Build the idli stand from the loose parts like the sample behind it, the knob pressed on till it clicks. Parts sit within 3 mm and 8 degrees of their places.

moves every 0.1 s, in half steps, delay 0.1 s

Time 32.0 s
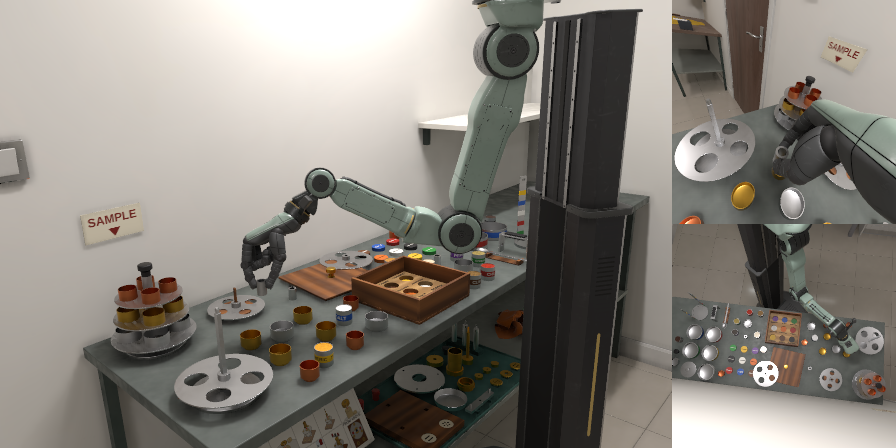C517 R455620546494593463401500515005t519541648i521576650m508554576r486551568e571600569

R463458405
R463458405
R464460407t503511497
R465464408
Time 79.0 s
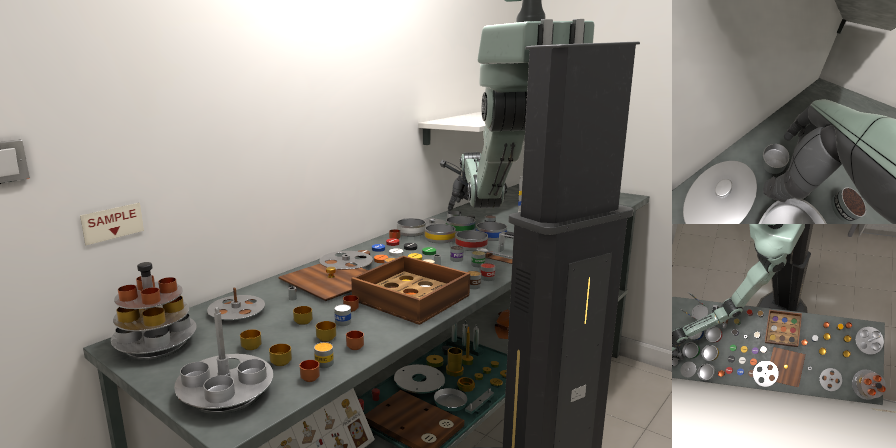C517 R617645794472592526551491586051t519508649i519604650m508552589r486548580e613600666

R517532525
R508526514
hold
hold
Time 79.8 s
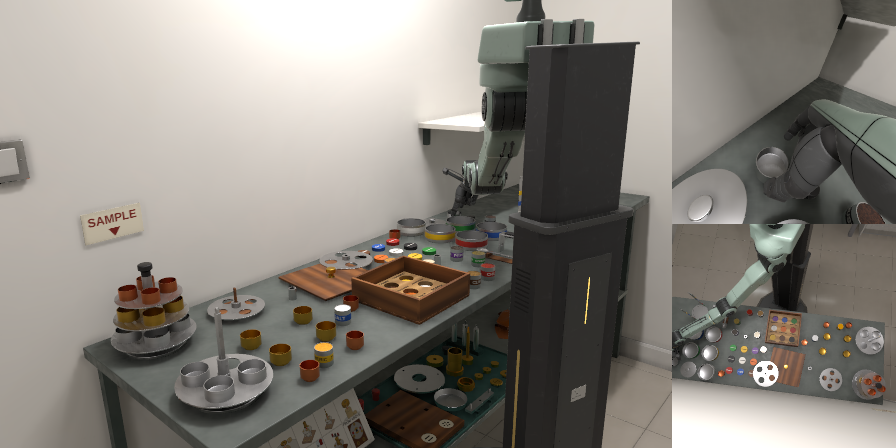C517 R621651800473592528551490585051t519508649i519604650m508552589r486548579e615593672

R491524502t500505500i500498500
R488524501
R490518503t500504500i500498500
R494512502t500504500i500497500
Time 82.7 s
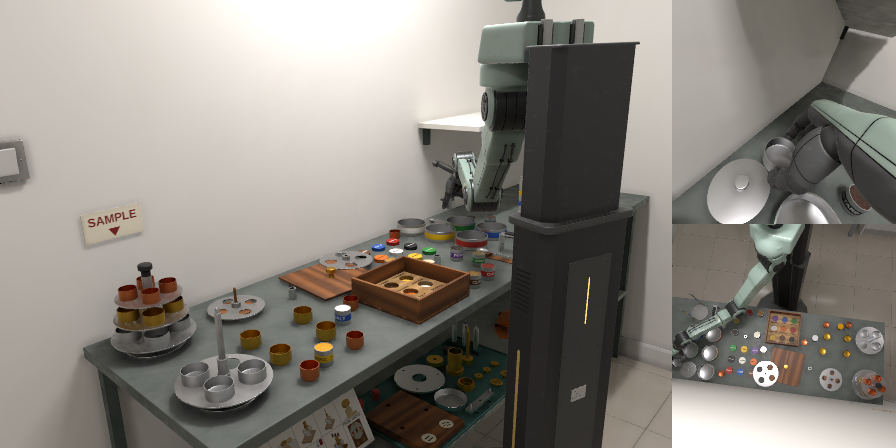C517 R607641790472592527549489587032t520522649i520593650m508554576r486551568e609604662

R414474420496482501500
R405476412496478501500
R402478409497476502500
R402478409495474504500
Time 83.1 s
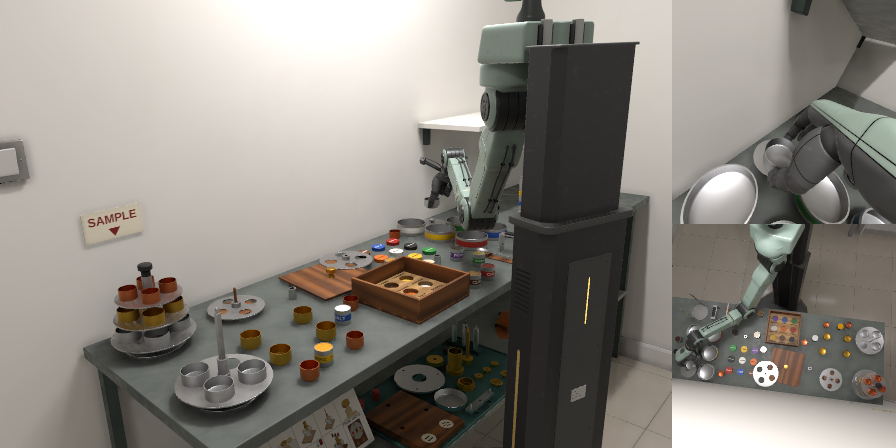C517 R588635771469592522536491593032t520522649i520593650m508554576r486551567e603615650

R401476407494474502500
R400476408496472501500
R401478410496472501500
R401478410494472502500
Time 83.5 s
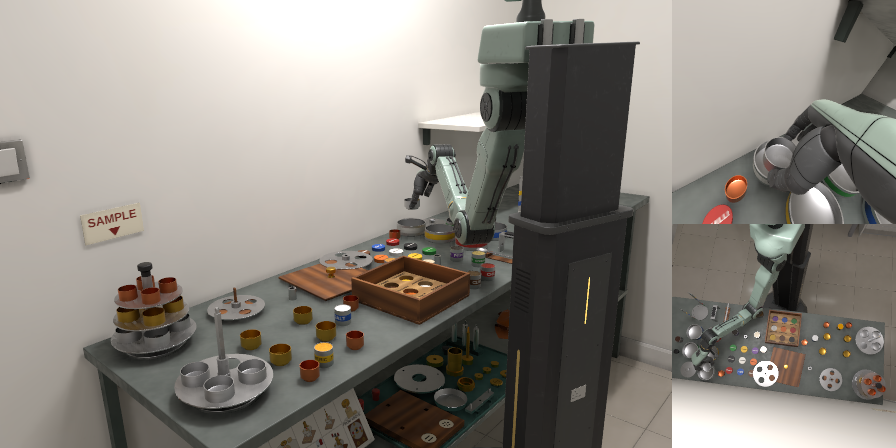C517 R567630751465593514518493598032t520522649i520593650m508554576r486551567e598621639

R401476410494472502500
R402476409494472502500
R400476408496472501500
R400476408496472501500
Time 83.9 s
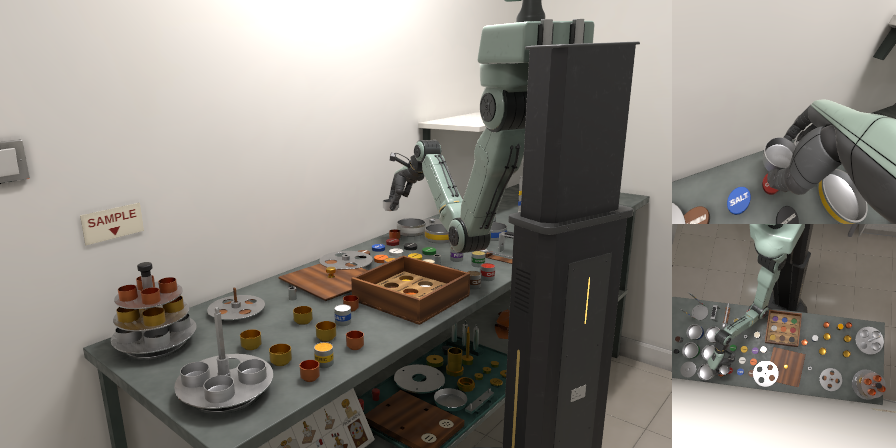C517 R545625730463593504498495600032t520522649i520593650m508554576r486551567e593625632

R401476410496472501500
R401476410496474501500
R401476407494476499500
R403478403494478499500
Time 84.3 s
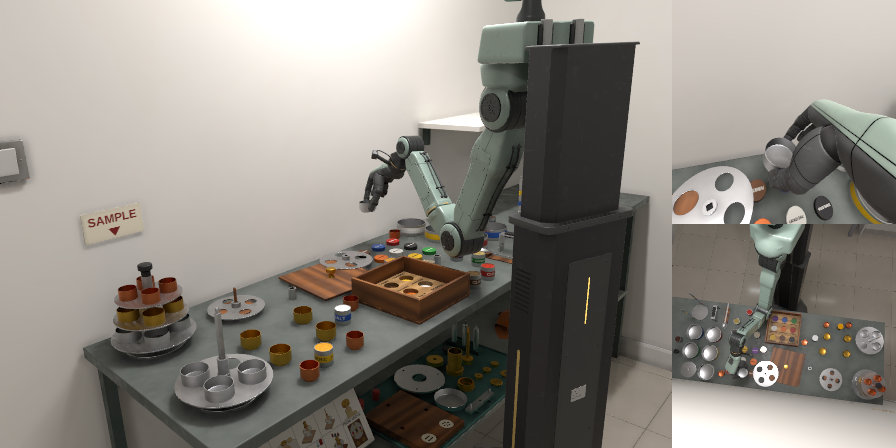C517 R524619709463593495479498598032t520522649i520593650m508554576r486551567e587626627

R408480399496480501500
R411484394497482502500
R416486390498480501500
R424490387498478501500
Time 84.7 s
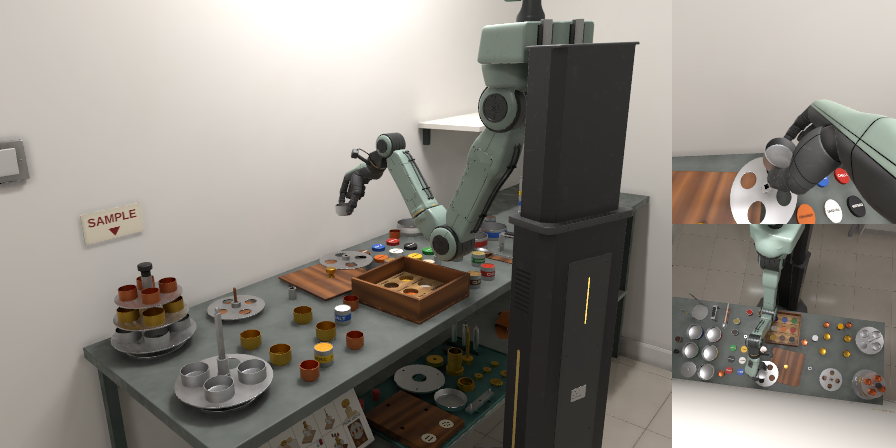C517 R504615686465593488466499594032t520522649i520593650m508554576r486551567e579626622

R430494382497474500500
R436496380497472500500
R439498378498468501500
R441500377498466501500
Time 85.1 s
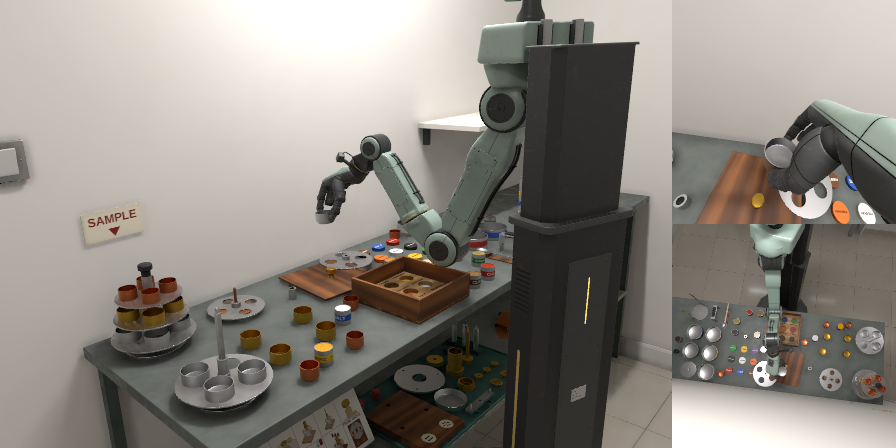C517 R490614660469593481448500585032t520522649i520593650m508554576r486551567e574626614

R441500377498466501500
R441500377498464501500
R442500375498466501500
R442500375498468501500
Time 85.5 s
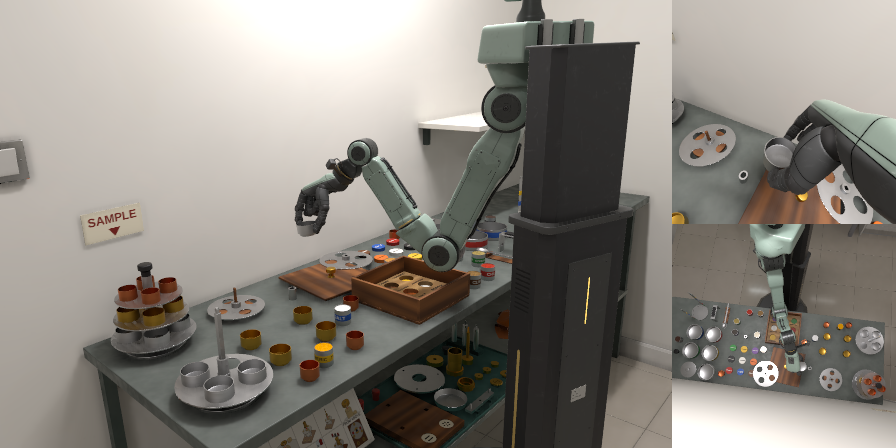C517 R477614632475593473428500569032t520522649i520593650m508554576r486551567e570627607

R442504375498470501500
R444512374498474501500
R448518373498478501500
R453522372500482503500
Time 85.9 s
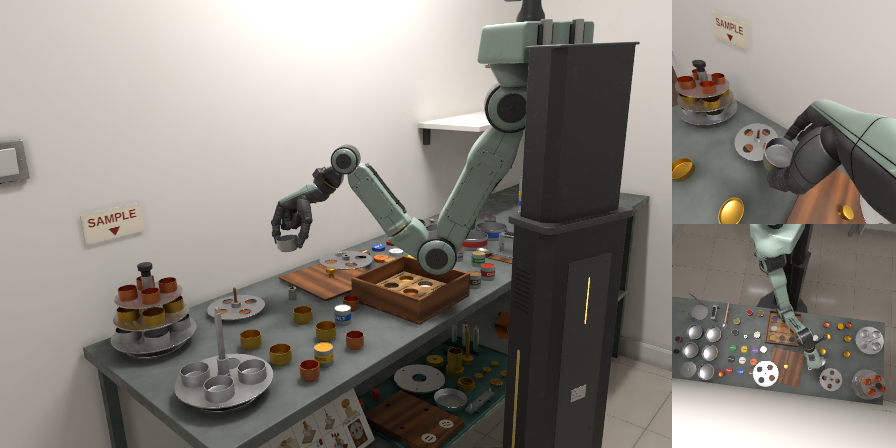C517 R466616604481593469415500553032t520522649i520593650m508554576r486551567e565626599

R454528371501484504500
R456534373499484506500
R460540375500482507500
R461544376500480507500
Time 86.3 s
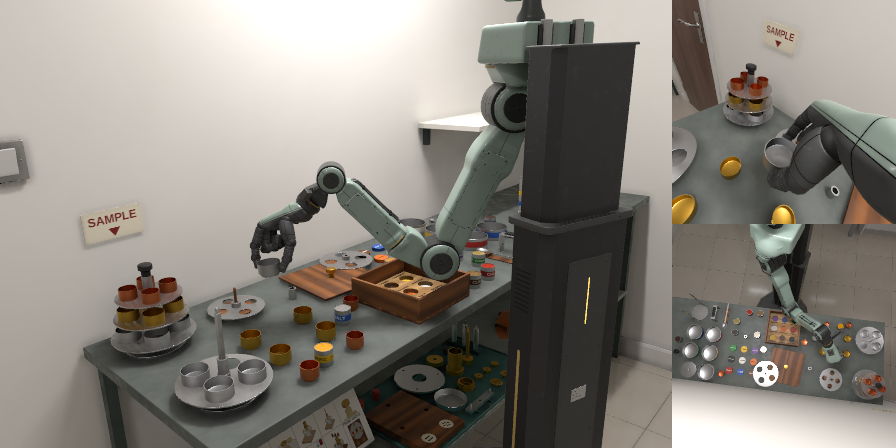C517 R457623576483593467409498541032t520522649i520593650m508554576r486551567e563625590

R462546375500480507500
R461546374500482507500
R461546374500482507500
R462550378500484507500
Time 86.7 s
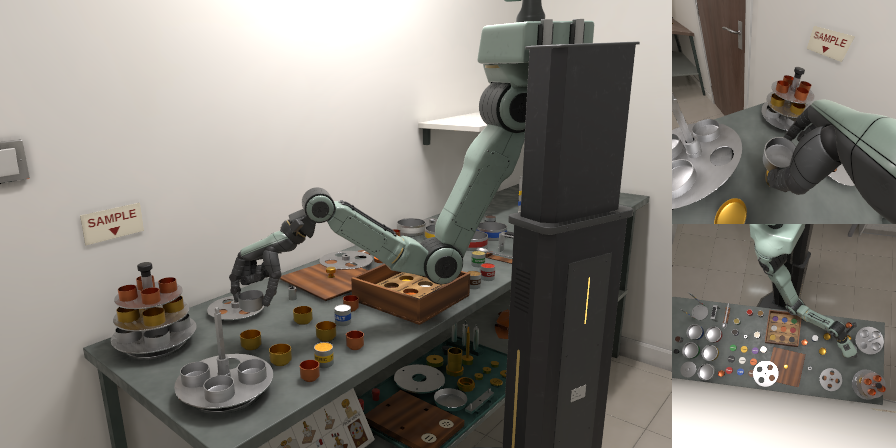C517 R449633548484593466404493528032t520522649i520593650m508554576r486551567e562624581

R463554380499488506500
R468554396499492506500
R478550429
R490540460
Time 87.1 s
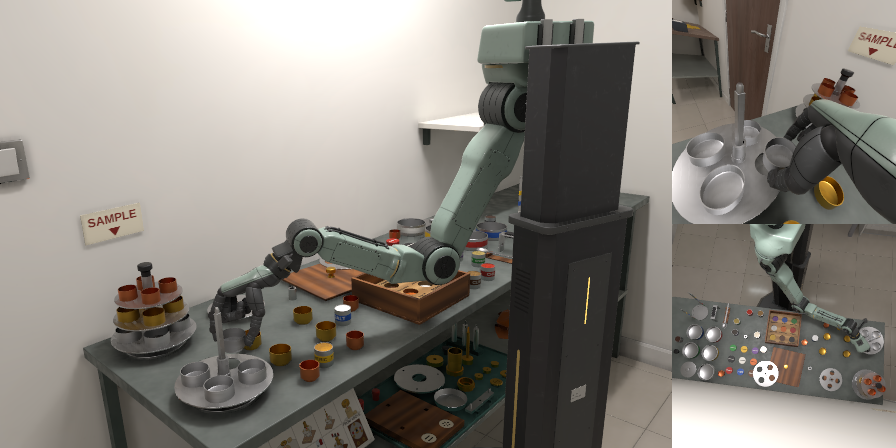C517 R442644524484593466402490519032t520522649i520593650m508554576r486551567e558621573

R495518484498500501500
hold
hold
hold
hold
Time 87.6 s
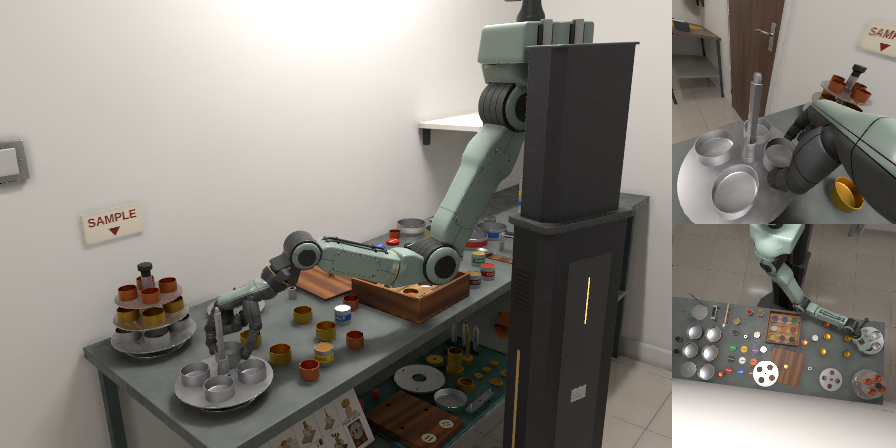C517 R441648521483592465402490519032t520522649i520593650m508554576r486551567e558621571

R498504504498500501500
R495508506
R496512505
R497512502
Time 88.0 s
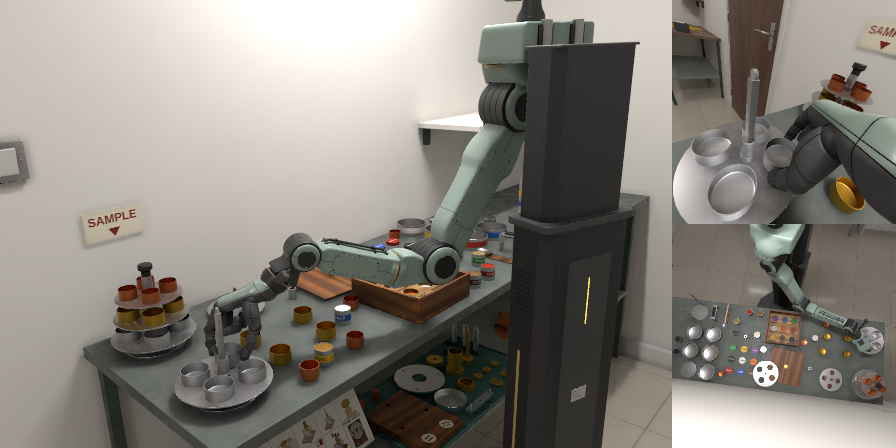C517 R440649521483592464402489519032t520522649i520593650m508554576r486551567e558621571

R500510500
R500506500
R503506500
hold
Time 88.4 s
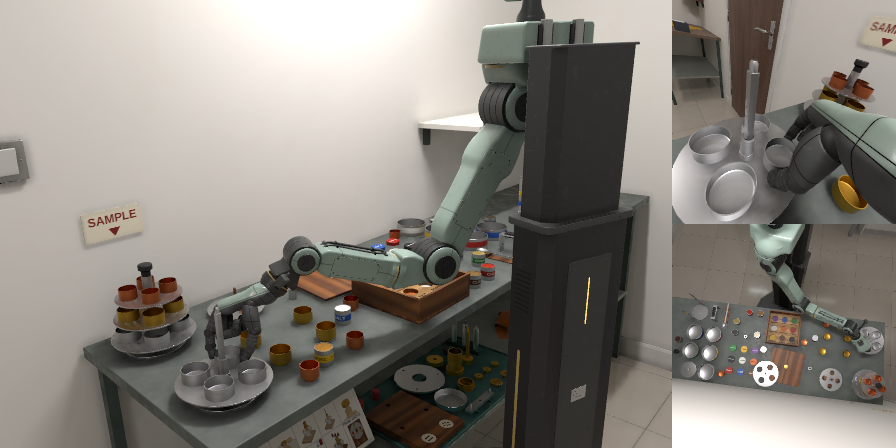C517 R440651522483592464402489519032t520522649i520593650m508554576r486551567e558621571

R500502500
hold
hold
Rt500508499i501492499
R500500500498500501500t500503500i500497500
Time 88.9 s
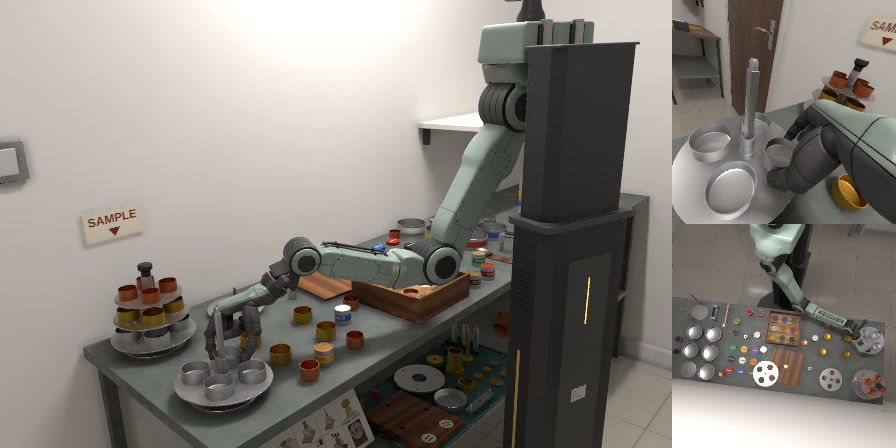C517 R440651522483592464402490519032t520522649i520593650m508554576r486551567e558621571

Rt500499500i500501500
hold
R500498500t500499500i500501500
R500492500t500499500i500501500
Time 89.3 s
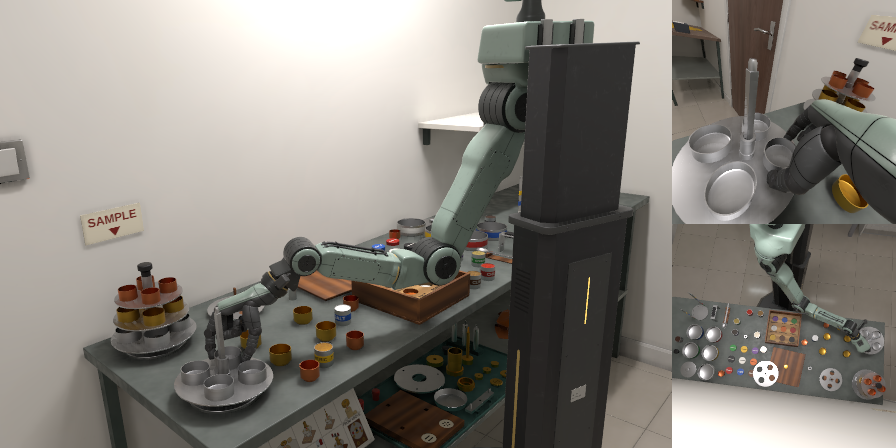C517 R440651522483592464402489519034t520521649i520594650m508554576r486551567e558621572

R500476500t500497500i500503500
R502456503t500491500i500507500m500499504r500499503
R507436522m500498508r500498507
R512426546t499494500i500503500m500498509r500497508
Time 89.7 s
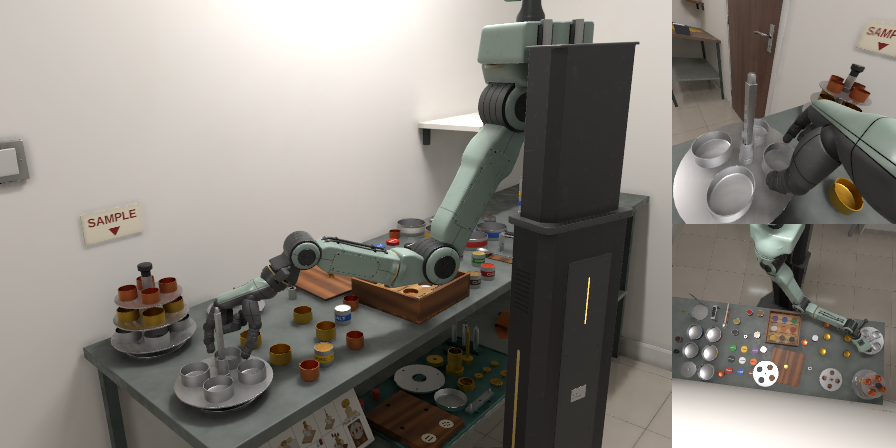C517 R440646522483592464403489520039t520517649i519598650m508554576r486551568e558621571

R519438571499500498500m500500508r500498508
R522456589m500500506
R527472598500500497500r500500503
R529480601m500500502
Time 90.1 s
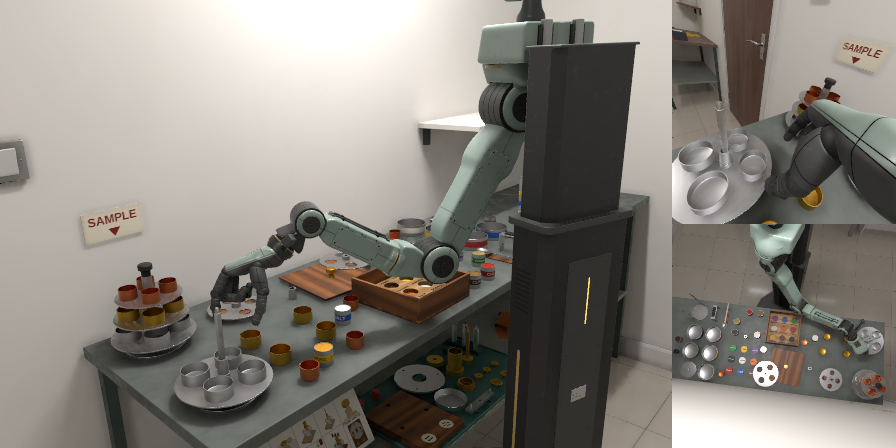C517 R444633536482591463403489520046t519511649i519601650m508552587r486548578e559622577

R529482601500500497500r500500501
R531486603
R531486603502498496500
R531486603
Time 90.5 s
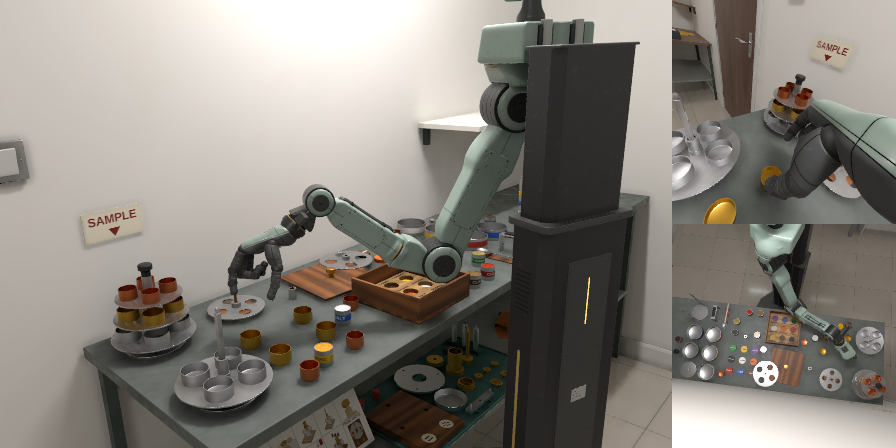C517 R450629558483592463402490520046t519511649i519601650m508552589r486548579e563625585

R531484603499500496500
R532486601
R534486600500500497500
R534486600
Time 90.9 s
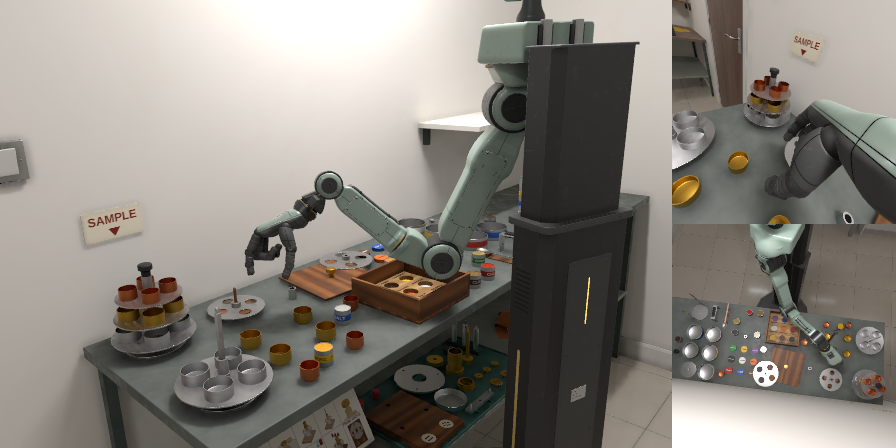C517 R457625581486592463402493520046t519511649i519601650m508552589r486548579e566626594

R534484600500500497500
R535484599
R537484598502500496500
R538484596
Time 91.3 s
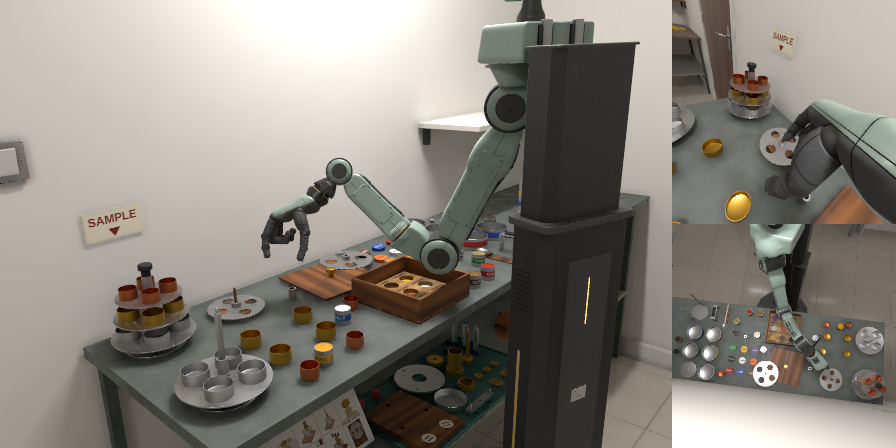C517 R465622603487592463402494520046t519511649i519601650m508552589r486548579e567626602

R538486596499500496500
R538486596499500496500
R540484595
R543484596500500497500
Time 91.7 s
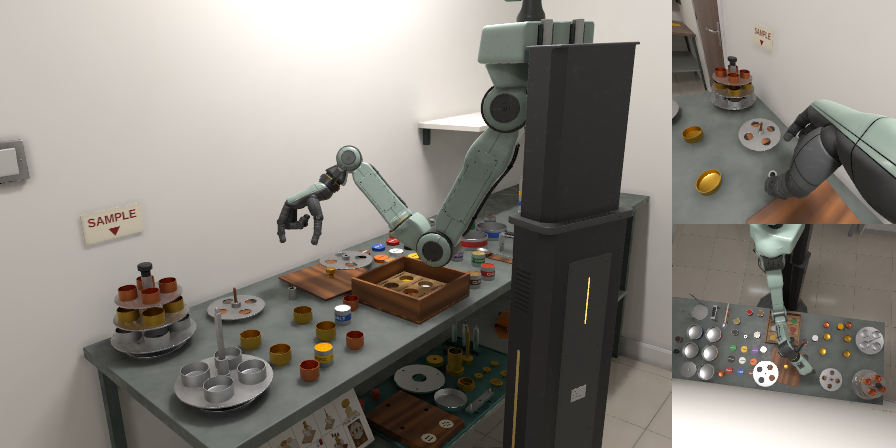C517 R473619624489592463402496520046t519511649i519601650m508552589r486548579e567625612

R543484596
R543486596502500496500
R544486594
R545484592500500497500
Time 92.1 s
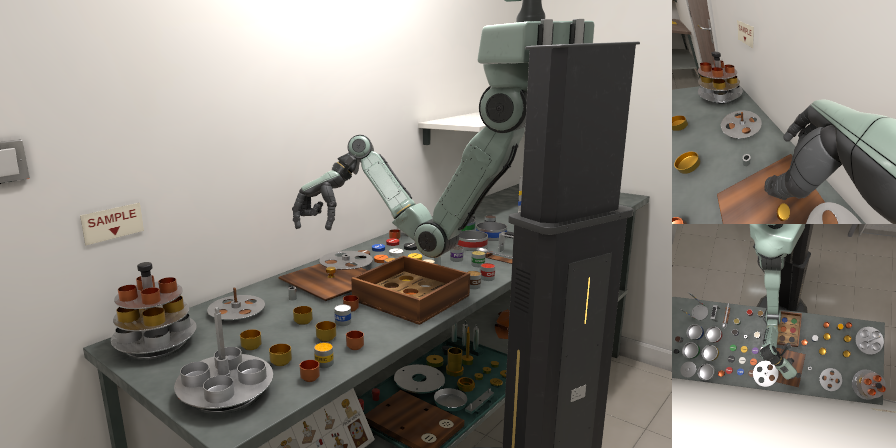C517 R483615646490592463402497520046t519511649i519601650m508552589r486548579e568622623

R546484593500500497500
R546486593500500497500
R546490593
R546498593500500497500
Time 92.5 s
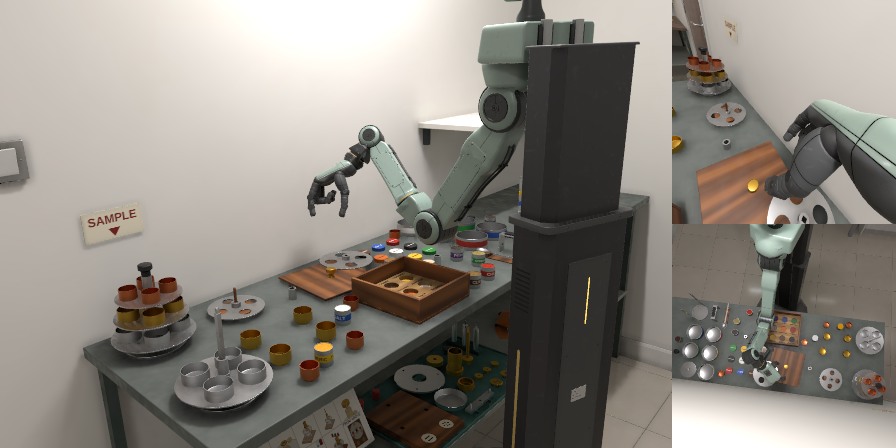C517 R493612666491593463402499519046t519511649i519601650m508552589r486548579e569617635

R547520588
R542544578
R531570560
R519590538
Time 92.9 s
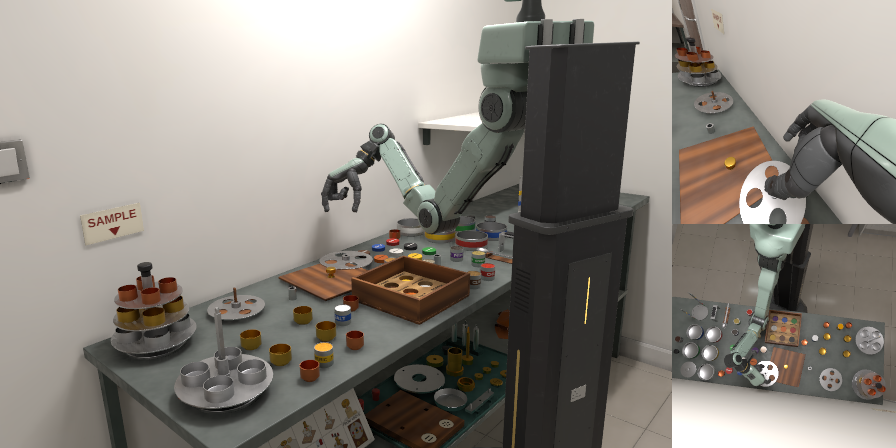C517 R503616686492592463402500519046t519511649i519601650m508552589r486548579e574613644

R509602518
R502602503
R500592497
R499576498
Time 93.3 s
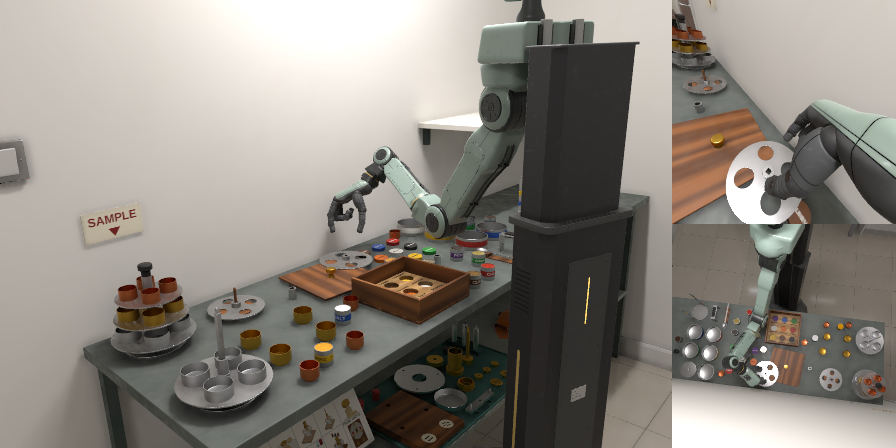C517 R506637691493592462402500519046t519511649i519601650m508552589r486548579e578617641

R500558500
R499544498
R499524498
hold
